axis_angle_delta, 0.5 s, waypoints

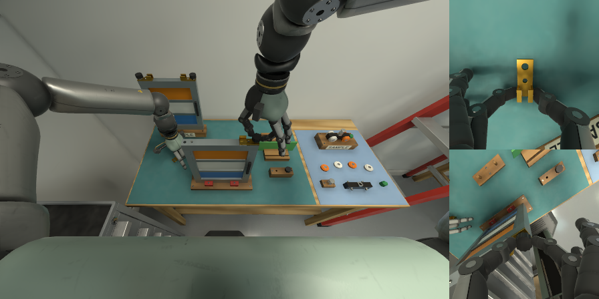R 399 -92 330, 0 -2 -100, -51 -86 2, 19, tips 0 -20 144, 23 78 145, 0 17 146, -23 78 145. L 539 224 17, 0 0 -100, 75 66 0, 16, tips 0 19 144, 23 -77 145, 0 -15 145, -23 -87 141. Base. Head 0 55. Camera 127 0 647, 57 0 -82, 0 -100 0

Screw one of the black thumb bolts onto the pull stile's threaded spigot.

right position: -0.2 0.0 -0.1; rotation: 0.00 0.00 -1.00 66.9; gripper: 0.4; thumb: 0.0 1.2 -0.4; index: 0.0 0.1 0.0; middle: 0.0 -1.9 -0.8; ring: 0.0 0.0 0.0
left position: 0.0 0.0 -0.1; rotation: -0.89 0.45 -0.03 0.2; gripper: 0.1; thumb: 0.0 -1.8 -0.8; index: 0.0 0.0 0.0; middle: 0.0 2.7 -1.4; ring: 0.0 0.0 0.0
base: 0.0 0.0 0.0
